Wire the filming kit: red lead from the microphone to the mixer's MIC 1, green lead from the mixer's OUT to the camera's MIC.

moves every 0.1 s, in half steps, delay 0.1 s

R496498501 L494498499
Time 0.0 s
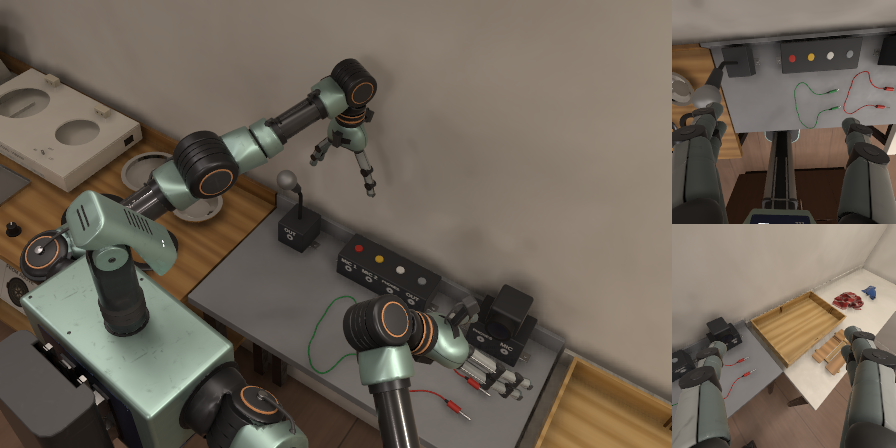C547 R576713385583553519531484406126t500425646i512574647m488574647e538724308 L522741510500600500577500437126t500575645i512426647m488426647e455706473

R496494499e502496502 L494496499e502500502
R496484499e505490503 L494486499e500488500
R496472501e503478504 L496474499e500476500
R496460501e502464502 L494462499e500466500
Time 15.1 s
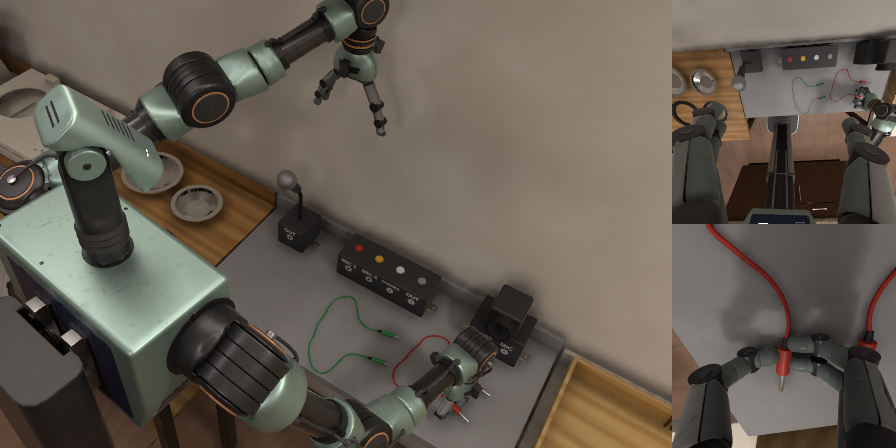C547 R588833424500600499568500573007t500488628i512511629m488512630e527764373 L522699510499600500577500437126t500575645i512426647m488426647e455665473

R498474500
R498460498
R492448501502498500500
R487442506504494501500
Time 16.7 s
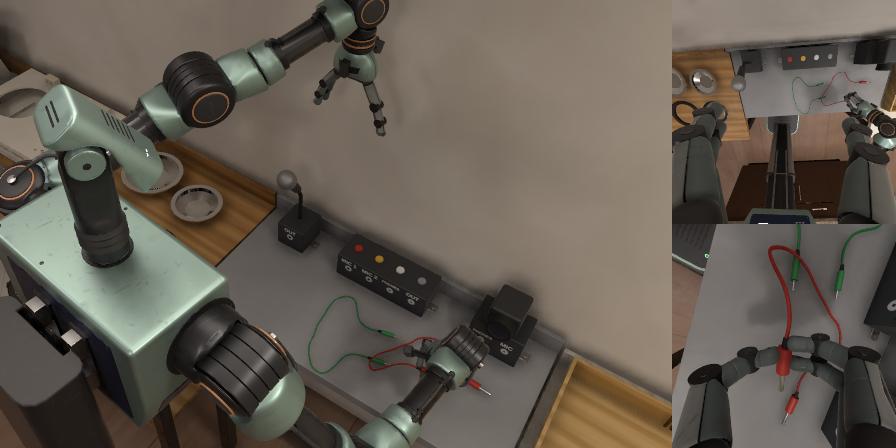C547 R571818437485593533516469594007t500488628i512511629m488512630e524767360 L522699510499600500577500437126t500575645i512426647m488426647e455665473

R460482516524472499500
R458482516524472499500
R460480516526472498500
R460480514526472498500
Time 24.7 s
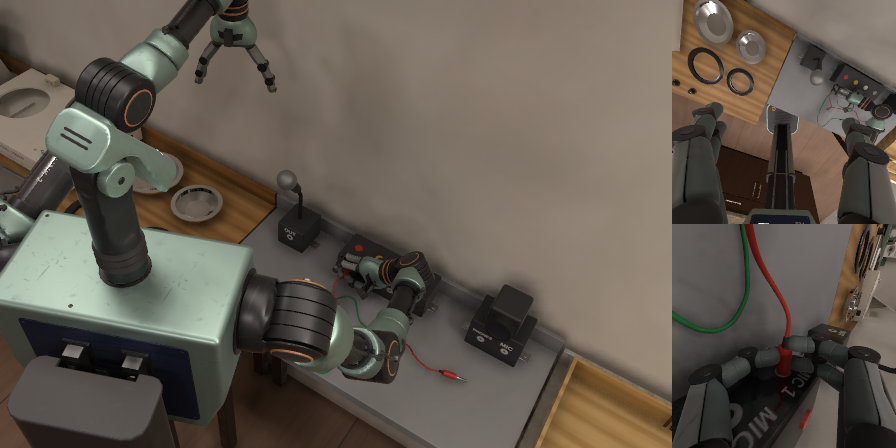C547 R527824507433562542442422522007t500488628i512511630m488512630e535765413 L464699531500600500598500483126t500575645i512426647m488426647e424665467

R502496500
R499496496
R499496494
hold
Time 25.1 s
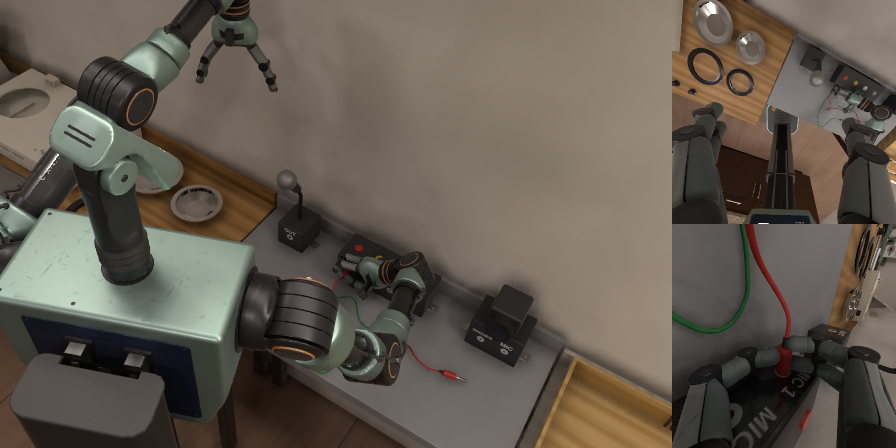C547 R527824507433562542441422522007t500488628i512511630m488512630e536766412 L464700532500600500599500483126t500575645i512426647m488426647e424665467

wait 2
Rt500513492i500488494m500487493
Rt500505497i500496498m500495497
R497496496t500495501i500506500m500505500
Rt500491502i500509500m500508500
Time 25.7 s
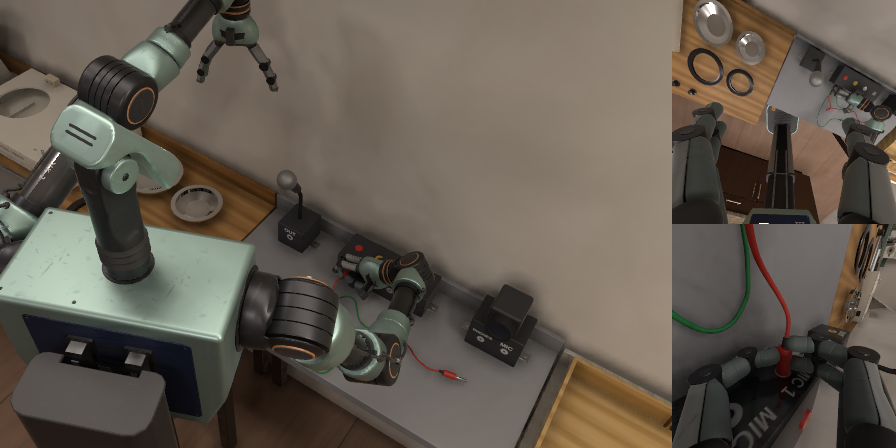C547 R527824507433562542441422522007t500487628i512511630m488512630e536766412 L464699532500600500599500483126t500575645i512426647m488426647e424664467

Rt500491502i500509500m500508500
Rt500494501i500505501
Rt500498500m500502501
Rt500500499
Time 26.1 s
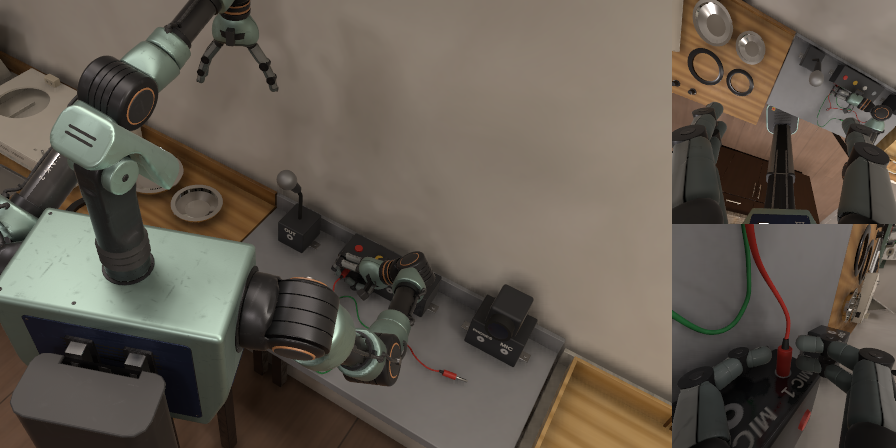C547 R527824507433562541441422522025t500478630i512520630m488520630e536766412 L464699532499600500598500483126t500575645i512426647m488426647e424664467

R501494496t500498500i500503500m500502500
R505488491t500498500
R511474480
R517454461498500500500m500501500
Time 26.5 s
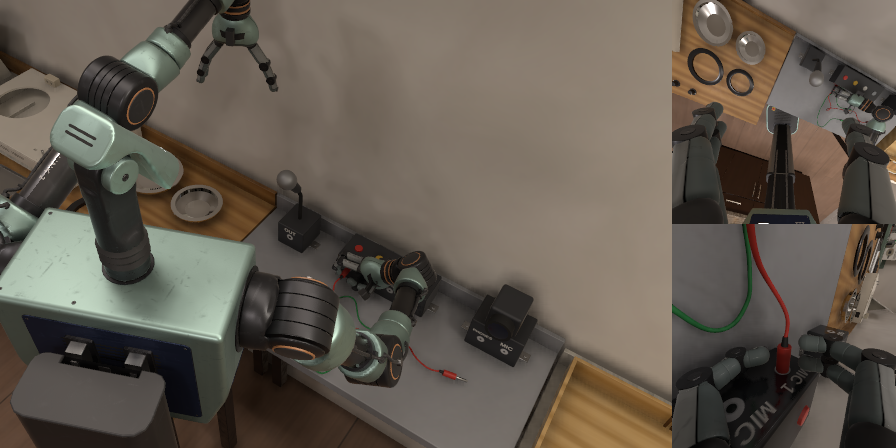C547 R528822506433562541441422522029t500477630i512522631m488522631e536766411 L464699532500600500598500483126t500575645i512426647m488426647e424664467

R511440450493506505500
R497438450483514510500
R497448454476520514500
R513466452473522510500
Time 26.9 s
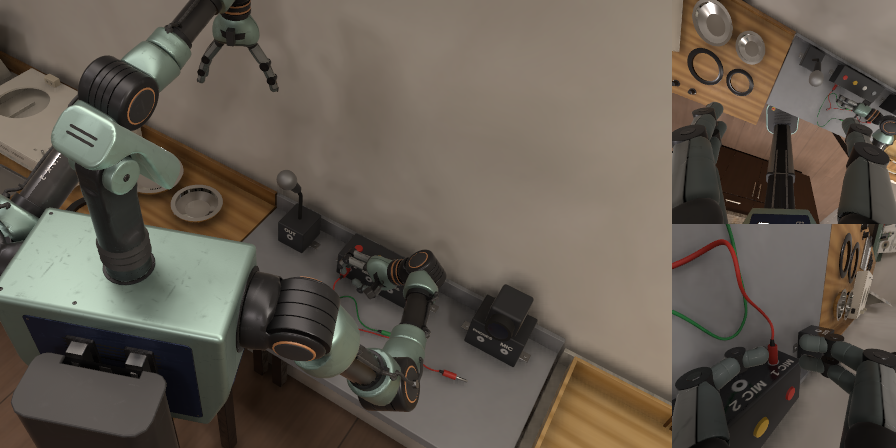C547 R530811496433562540446422532030t500476630i512523631m488522631e543766399 L465699532499600500598500483126t500575645i512426647m488426647e424664467

R531480451470524504500
R540492456470522500500
R543498459471522496500
R543502459469524494500
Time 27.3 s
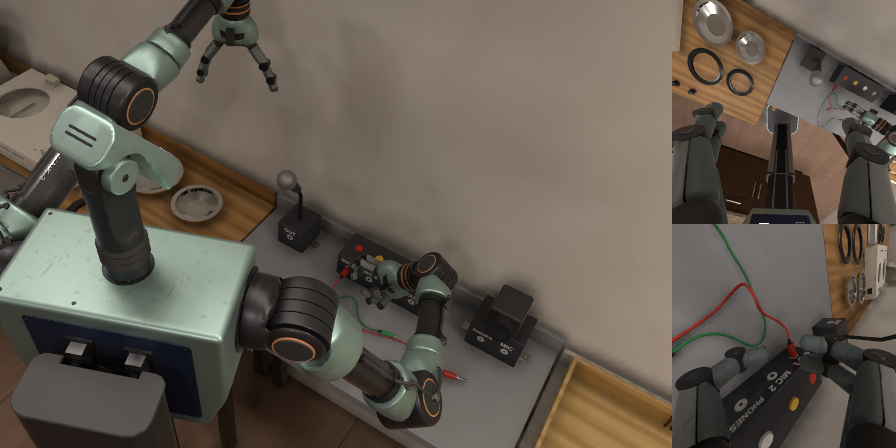C547 R537808487438569537456431557030t500476630i512523631m488522631e550762389 L464699532500600500599500483126t500575645i512426647m488426647e424664467

R541504462471524494500
R543504461473524494500
R545504463473526492500
R543504463473526492500
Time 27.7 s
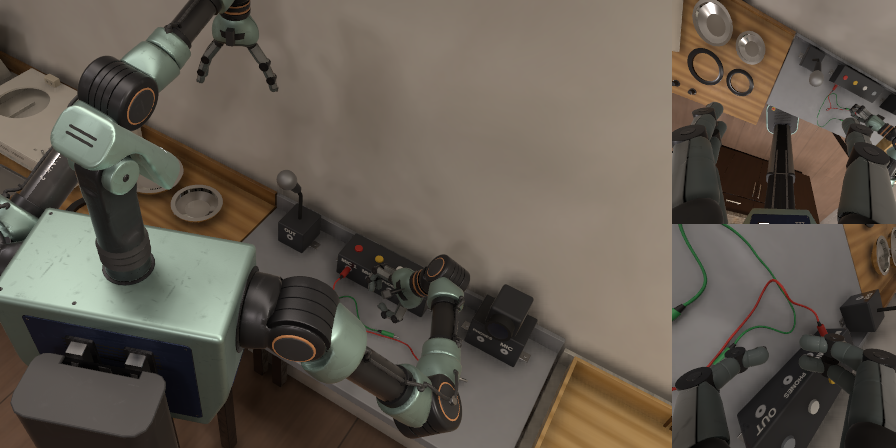C547 R546809479447578532465445576030t500476630i512523631m488522631e557756383 L464699532500600500598500483126t500575645i512426647m488426647e424664467

R543504461475526492500
R543504461475528492500
R543504461477528491500
R543504461476528489500
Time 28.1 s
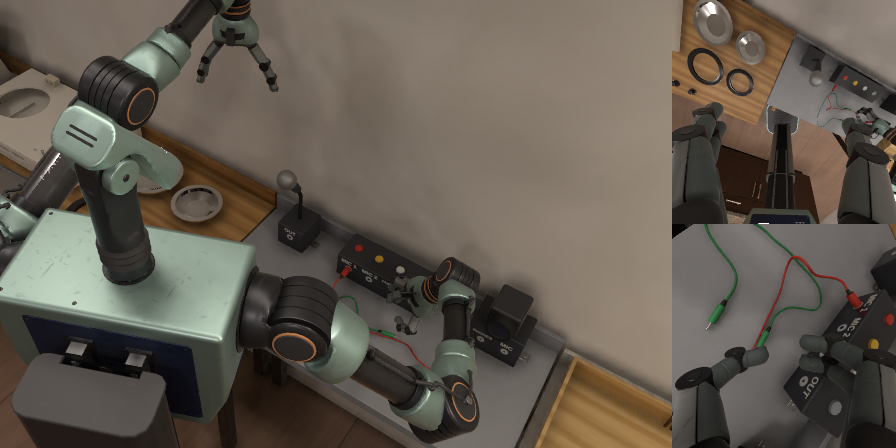C547 R557811470459588525481466592030t500476630i512523631m488522631e562751379 L464699532499600500598500483126t500575645i512426647m488426647e424664467

R543504461478530489500
R543504461478530489500
R543504461480530487500
R543506463480530487500
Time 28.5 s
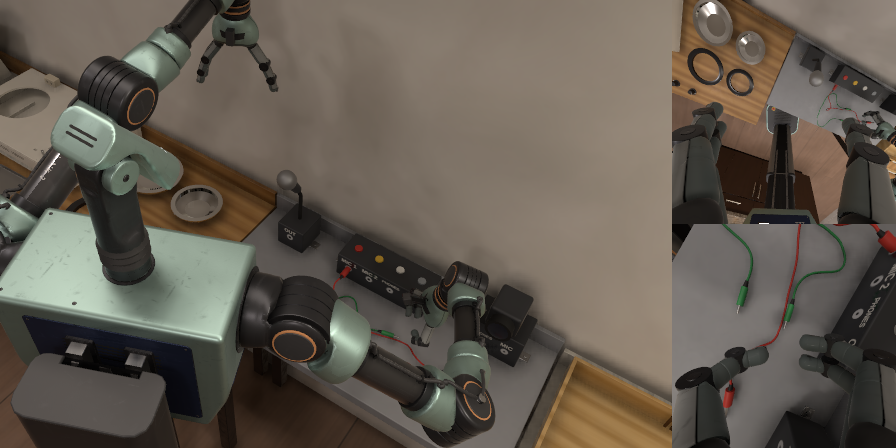C547 R566812463470593518498480598030t500476630i512523631m488522631e566745376 L464699532500600500598500483126t500575645i512426647m488426647e424664467

R541508464482530486500
R543510461484532486500
R541512462484532486500
R541514464486532484500
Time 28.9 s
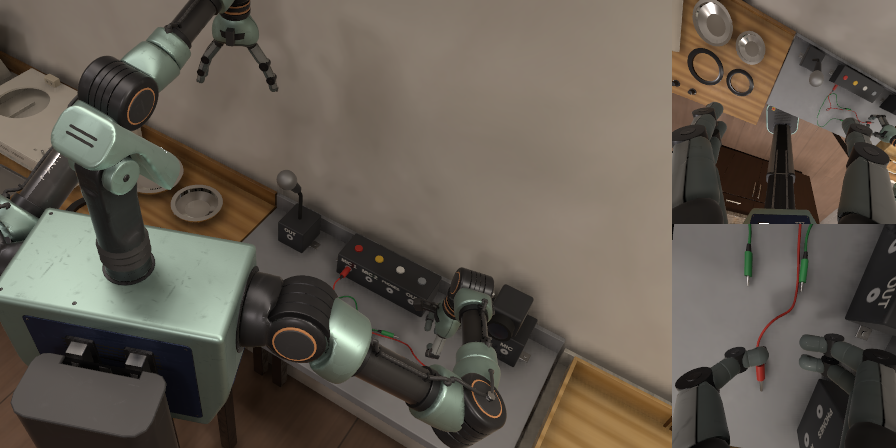C547 R576815455482598510520493598030t500476630i512523631m488522631e569740373 L464699532500600500598500483126t500575645i512426647m488426647e424664467

R538520466488532484500
R534524469488530486500
R527522474490524487500
R518514481492518489500
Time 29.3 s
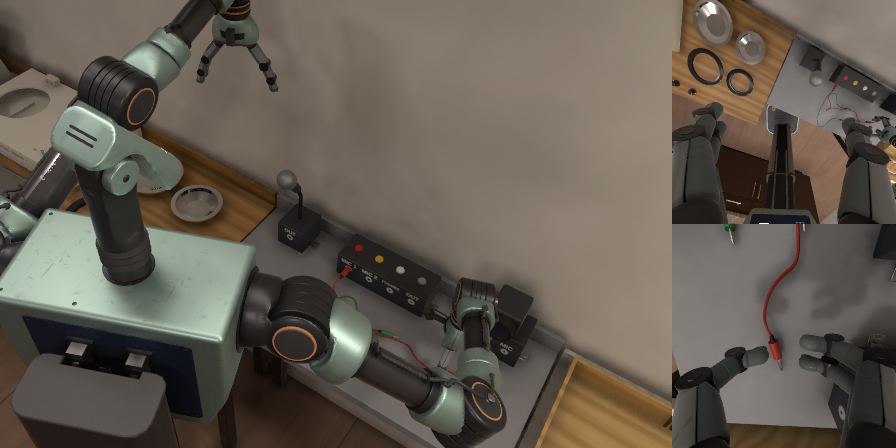C547 R586820447496600502544500590030t500476630i512523631m488522631e569740372 L464699532500600500598500483126t500575645i512426647m488426647e424664467

R508506489495510493500
hold
R499498496
hold
R498498498
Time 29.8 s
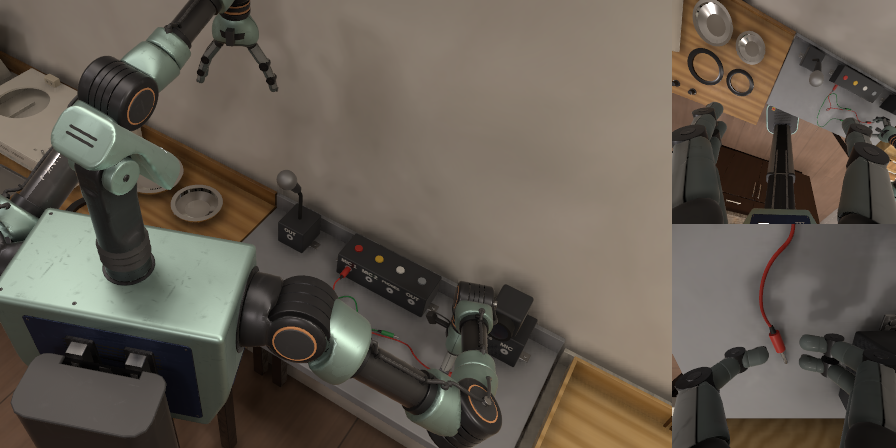C547 R588822446500600499550501587030t500476630i512523631m488522631e568742372 L464699532500600500598500483126t500575645i512426647m488426647e424664467

hold
hold
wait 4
R497500496503496504500t500502499i500499499m500499499
R497502494503490506500t500506498i500496499m500496499
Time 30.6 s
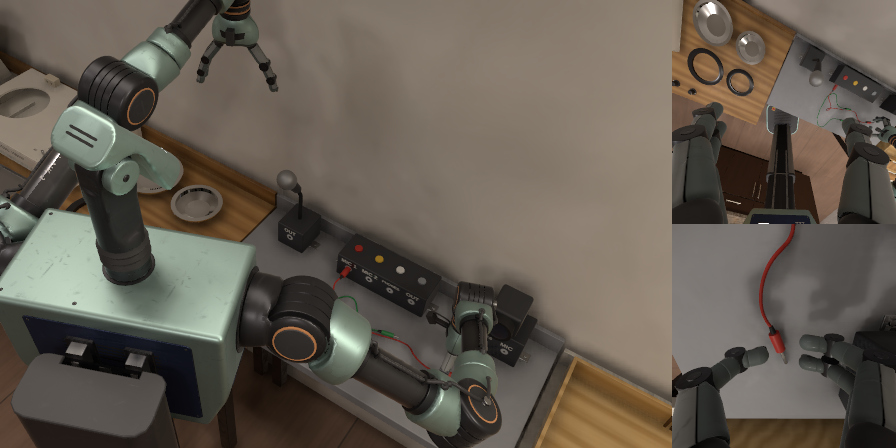C547 R588822446500600499550501587030t500476630i512523631m488522631e568742372 L464699532499600500598500483126t500575645i512426647m488426647e424664467

R497508490503482510500t500502499i500499499m500498499
R496514486506476513500t500505498i500496499m500496499
R496520486508470513500t500498501i500501501m500501501
R494524489505470509500t500501500i500498500m500498500
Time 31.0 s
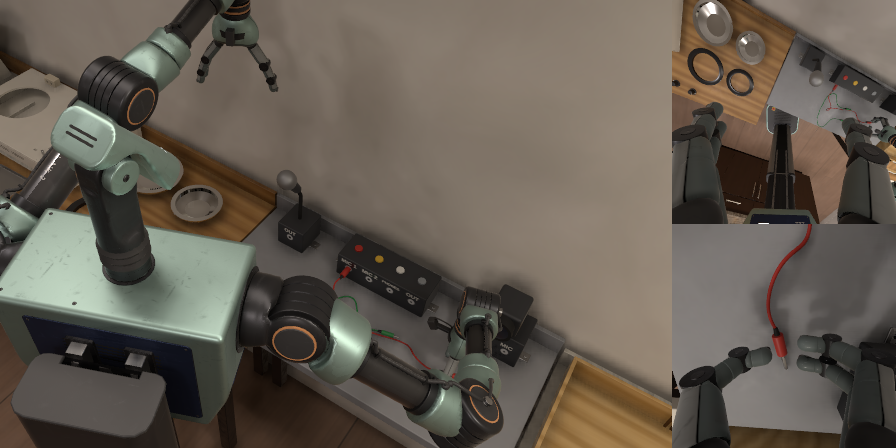C547 R588824444493600502539501592023t500480628i512521629m488520630e568741371 L464699532500600500598500483126t500575645i512426647m488426647e424664467

R493526495503482504500t500498502i500501501m500501501
R494526499
R496518499
R498508498t500499500
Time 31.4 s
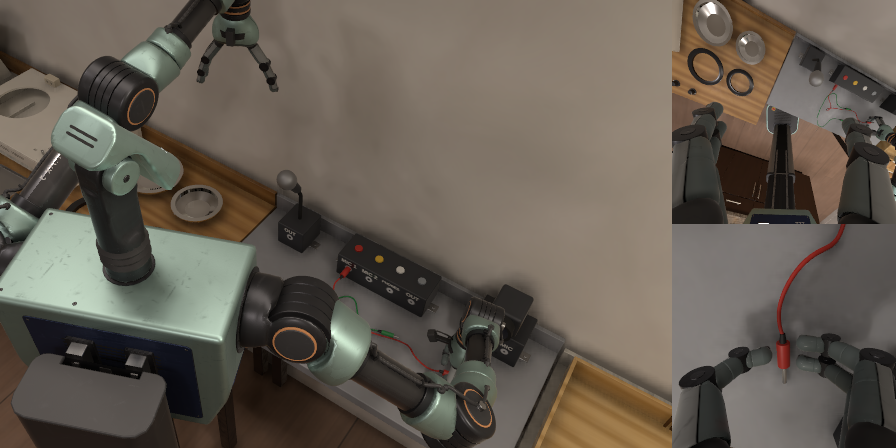C547 R587830443488599503525500597023t500480629i512520630m488519630e565745372 L465699532499600500598500483126t500575645i512426647m488426647e424664467

R498502498
hold
hold
Rt500505500i500495500m500495500
hold
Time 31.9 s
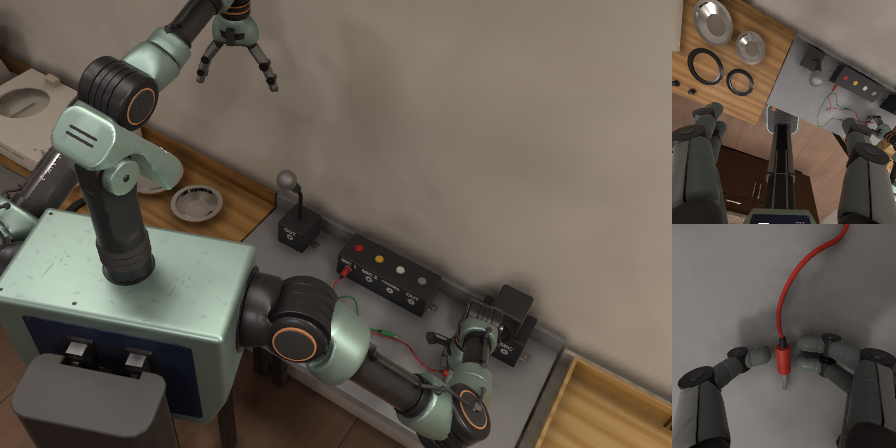C547 R587832443488599503525500597025t500478629i512521630m488520631e564747372 L464699532499600500599500483126t500575645i512426647m488426647e424664467

Rt500505500i500495500m500495500
Rt500503500i500495500m500495500
Rt500502500i500495500m500495500
Rt500503500i500495500m500495500
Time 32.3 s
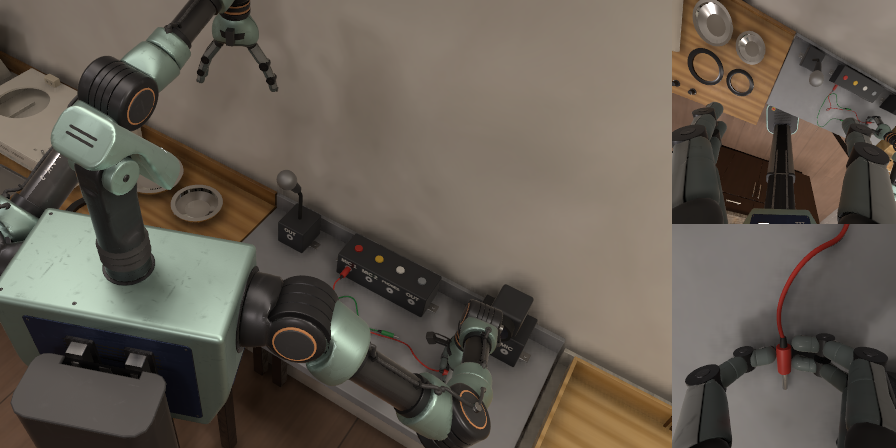C547 R587832443488599503525500597014t500484630i512515631m488514631e564747372 L464699532499600500598500483126t500575645i512426647m488426647e424664467

Rt500498500i500495500m500501500
Rt500502498i500498499m500497498
Rt500510494i500494496m500492496
Rt500514492i500492495m500489495
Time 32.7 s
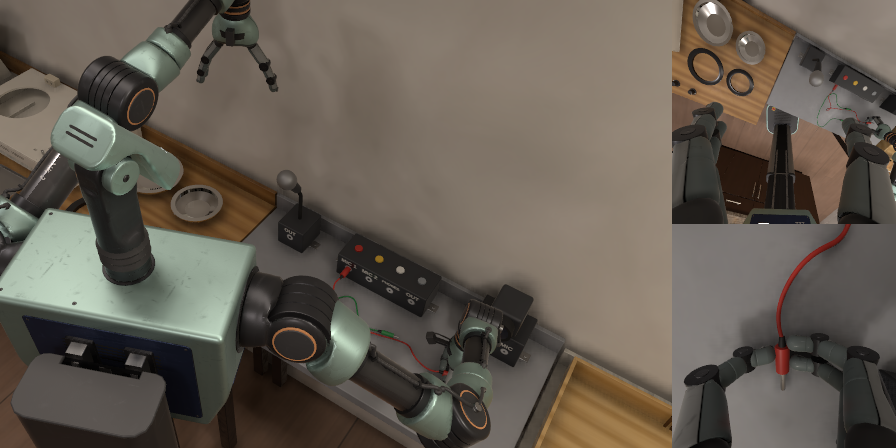C547 R587832443488599503525500597012t500483630i512511631m488512631e564746372 L464699532499600500598500483126t500575645i512426647m488426647e424664467

Rt500511493m500491495
Rt500512493i500491495m500489495
Ri500490495
Rt500512493m500489494
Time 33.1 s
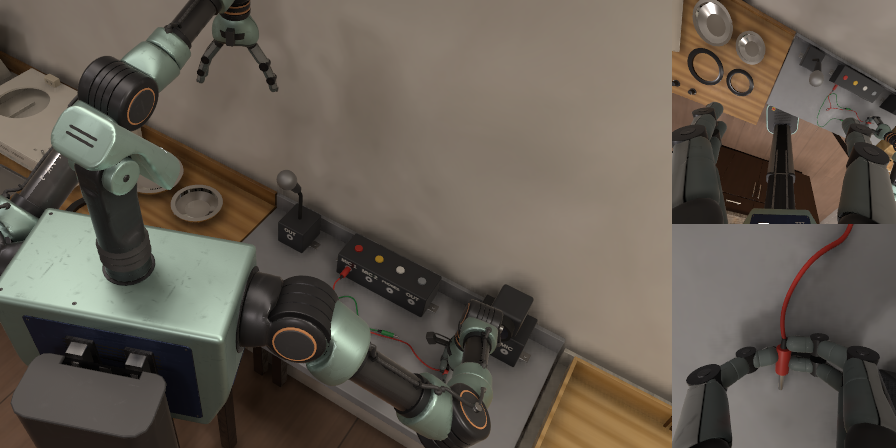C547 R587832443488599503525500597007t500486628i512510630m488511630e564746372 L464699532499600500598500483126t500575645i512426647m488426647e424664467

Rt500513493i500490495m500488494
Rt500513492i500489494
Rt500514492
R498492498t500514491m500487493
R498484498i500488493
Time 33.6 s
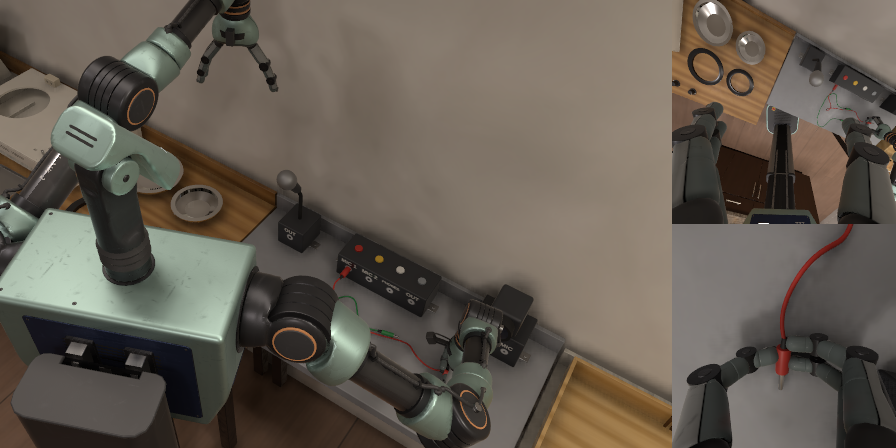C547 R587832443488599503525500597007t500487629i512510630m488511630e564746372 L464699532499600500598500483126t500575645i512426647m488426647e424664467

R498470498t500515491m500486493
R490454501502496502500
R475436512507488507500t500515490i500487493m500486492
R455430525512480510500t500516489i500487493m500485491
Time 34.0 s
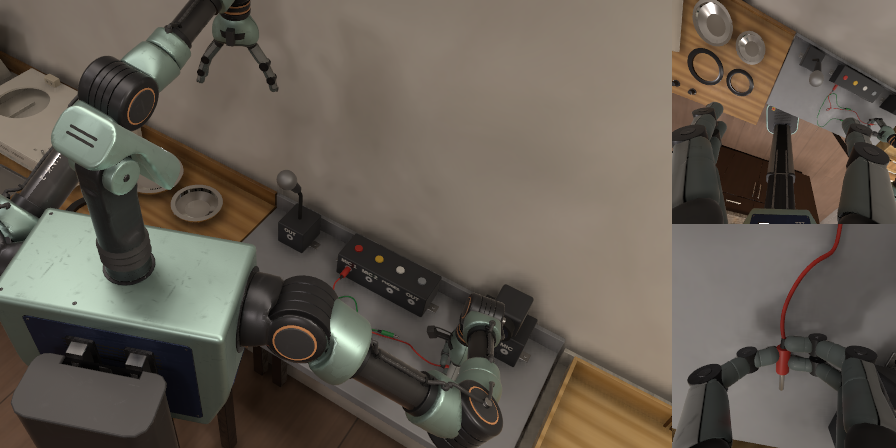C547 R586825444487599504523499597006t500487629i512509630m488511631e568741371 L464699532499600500598500483126t500575645i512426647m488426647e424664467

R431446540516474512500t500517489m500484491
R414466549518472514500i500487492
R407478556518470514500t500517488
R409482556518472512500
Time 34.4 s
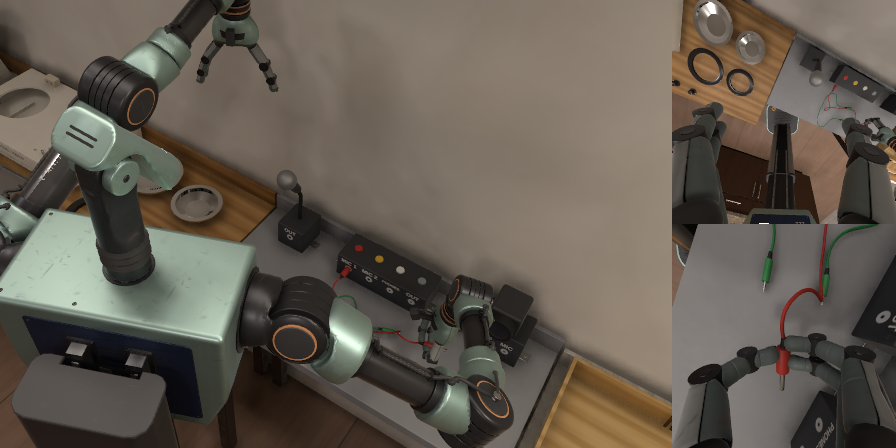C547 R571815453477597512505489599006t500487629i512509630m488511631e571736370 L464699532499600500598500483126t500575645i512426647m488426647e424664467

R407482556520472511500
R409484554522472511500
R407484556522472511500
R407484556522474509500
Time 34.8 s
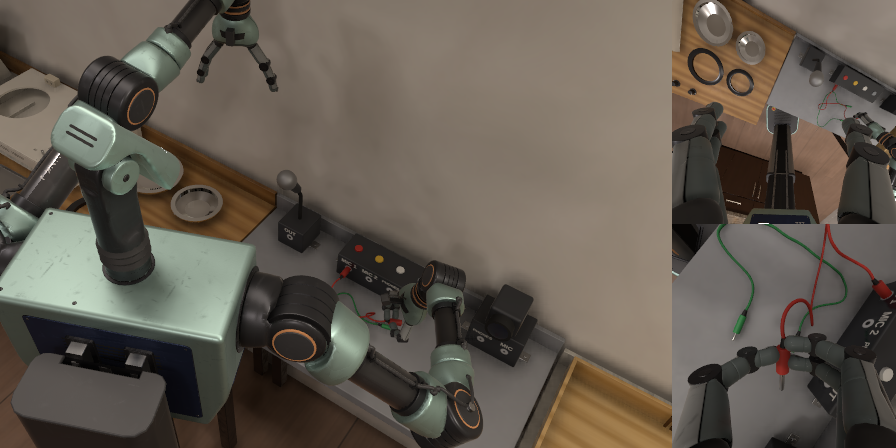C547 R551812466466592520485474595006t500487629i512509630m488511631e563749375 L464699532499600500598500483126t500575645i512426647m488426647e424664467

R407488556523474509500
R407492554523474509500
R407498556525476506500
R409502556525476506500
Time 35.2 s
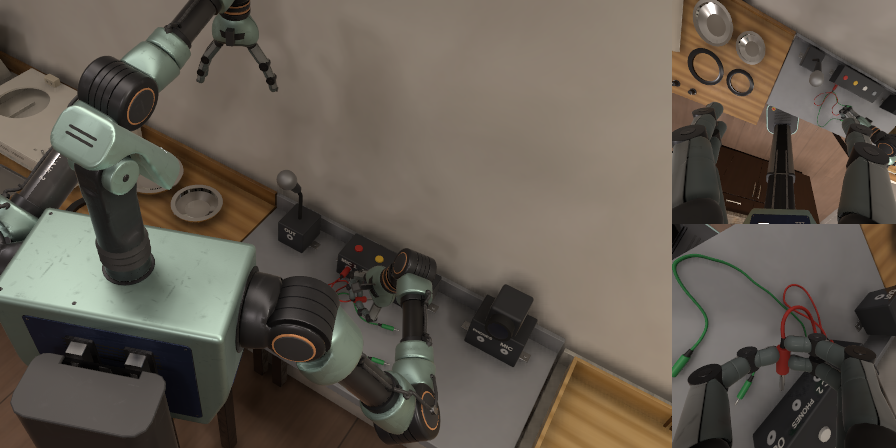C547 R531810479455585528470457585006t500487629i512509630m488511631e549763383 L464699532499600500598500483126t500575645i512426647m488426647e424664467

R411508553525478506500
R407512554527478506500
R407512556529478504500
R409512556529478504500
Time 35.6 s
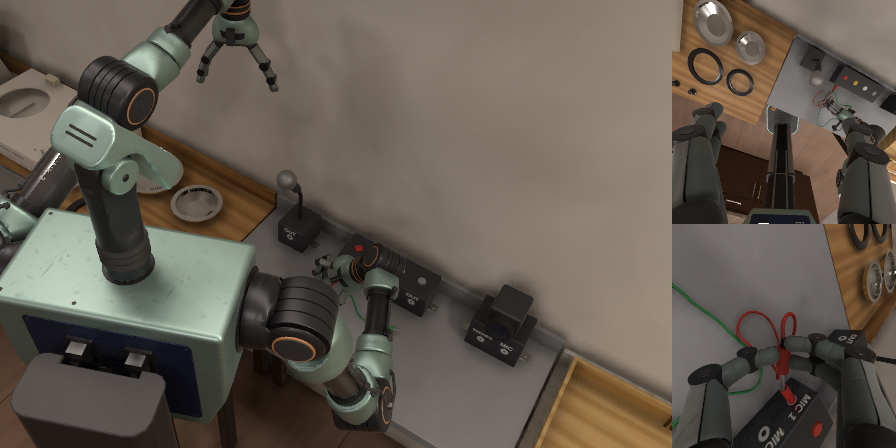C547 R511812492446577535459440569006t500487629i512509630m488511631e531773392 L464699532499600500598500483126t500575645i512426647m488426647e424664467

R407514554529478504500
R411512553529480504500
R413514555529482502500
R419516556529482502500
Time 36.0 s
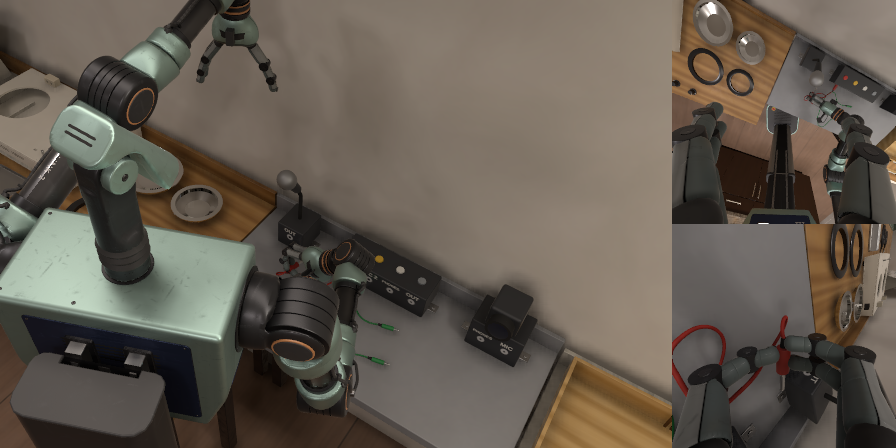C547 R492815504438567541451426547006t500487629i512509630m488511631e515776401 L464699532499600500598500483126t500575645i512426647m488426647e424664467

R434522562529484502500
R458526561524488501500
R490524544516492500500
R508520529508496501500
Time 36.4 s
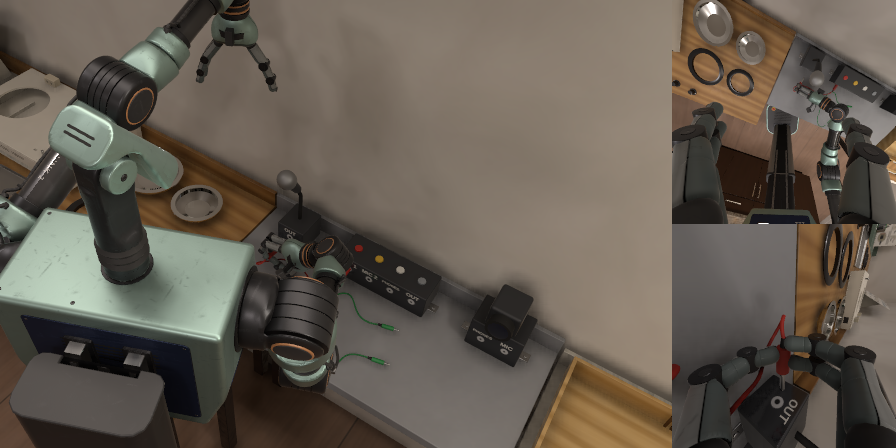C547 R480820518432558546448419527006t500487629i512509630m488511631e506774412 L464699532500600500598500483126t500575645i512426647m488426647e424664467

R512512514
R507504505
hold
hold
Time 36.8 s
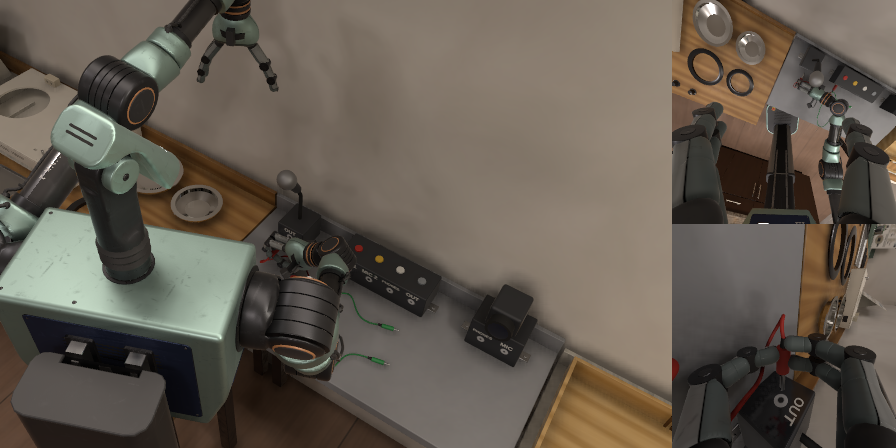C547 R482823521432557546448418524006t500487629i512509630m488511631e508772417 L465699532499600500598500483126t500575645i512426647m488426647e424664467

R498498498
hold
hold
hold
hold
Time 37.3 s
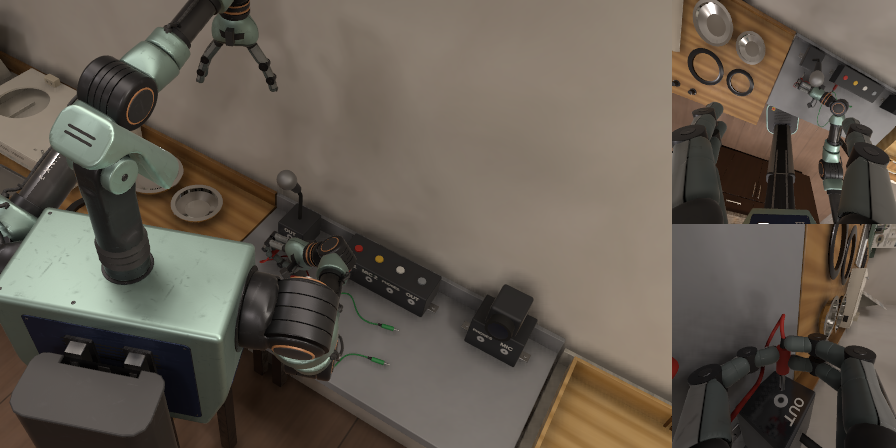C547 R482823521432557546448418524006t500487629i512509630m488511631e508772417 L464699532500600500598500483126t500575645i512426647m488426647e424664467

R502498502500498498500
R507498507500496498500
R512498510
R510498511502496500500
